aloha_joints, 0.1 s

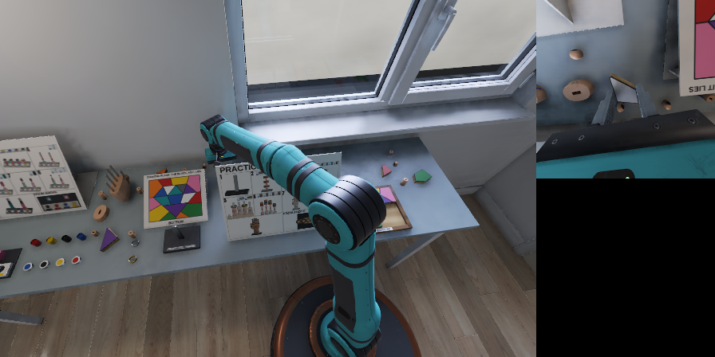R joints -13 17 95 0 68 25, 787 171 63, 0 0 -100, 20 98 0, 36. Camera 140 298 898, 51 -26 -82, -45 -89 1
[-0.230, 0.297, 1.658, 0.001, 1.185, 0.430, 0.33]

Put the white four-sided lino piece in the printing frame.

[-0.200, 0.228, 1.669, 0.000, 1.245, 0.291, 0.31]
